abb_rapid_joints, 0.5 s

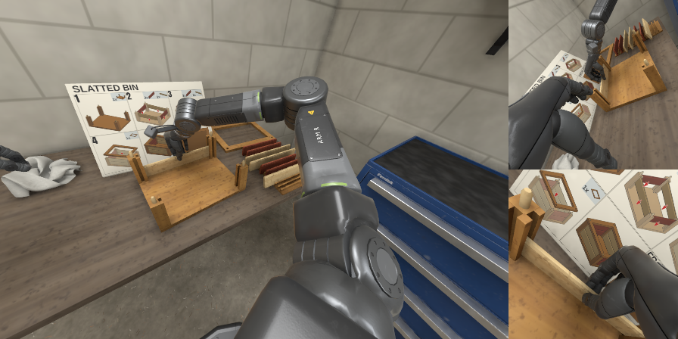R joints -52 128 48 91 77 -46 52, 616 -350 68, -1 -2 -100, 99 -12 0, 3, tips 15 36 124, 19 54 125, 5 53 122, -12 51 122, -28 53 109. L joints 87 21 -45 69 105 -81 -44, 578 21 213, 1 -35 -94, -2 94 -35, 96, tips 15 12 123, 21 -106 124, 4 -106 125, -13 -107 122, -28 -104 102. Torso joints 188. Base. Head -54 36. Camera 125 -73 479, 37 -66 -65, -80 -58 13
T_ROB_R: MoveAbsJ [-52.0,127.6,48.4,91.1,76.9,-46.4,52.3], vmax, fine, tool0;
T_ROB_R: g_MoveTo 2.6;
T_ROB_R: Set_thumb [15.3,35.5,124.1];
T_ROB_R: Set_index [18.8,53.7,124.6];
T_ROB_R: Set_middle [5.3,52.5,122.4];
T_ROB_R: Set_ring [-12.0,50.8,121.6];
T_ROB_R: Set_little [-27.9,53.0,109.5];
T_ROB_L: MoveAbsJ [87.3,20.9,-45.5,69.0,104.8,-81.3,-43.8], vmax, fine, tool0;
T_ROB_L: g_MoveTo 96.0;
T_ROB_L: Set_thumb [15.1,12.0,123.1];
T_ROB_L: Set_index [21.1,-105.7,124.2];
T_ROB_L: Set_middle [4.0,-106.2,125.3];
T_ROB_L: Set_ring [-12.5,-106.9,121.6];
T_ROB_L: Set_little [-28.1,-104.4,102.2];
Set_torso [187.5];
Set_base [0.0,0.0,0.0];
Set_head [-54.5,35.5];

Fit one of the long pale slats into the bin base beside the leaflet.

T_ROB_R: MoveAbsJ [-51.6,128.2,45.8,91.2,76.4,-44.1,53.8], vmax, fine, tool0;
T_ROB_R: g_MoveTo 0.0;
T_ROB_R: Set_thumb [14.1,67.9,108.1];
T_ROB_R: Set_index [19.9,32.8,113.8];
T_ROB_R: Set_middle [5.1,43.5,117.5];
T_ROB_R: Set_ring [-11.5,47.4,120.1];
T_ROB_R: Set_little [-27.8,53.6,109.5];
T_ROB_L: MoveAbsJ [87.6,20.9,-45.5,68.9,104.8,-81.4,-43.6], vmax, fine, tool0;
Set_torso [185.9];
Set_base [0.2,0.2,0.0];
Set_head [-54.4,35.5];
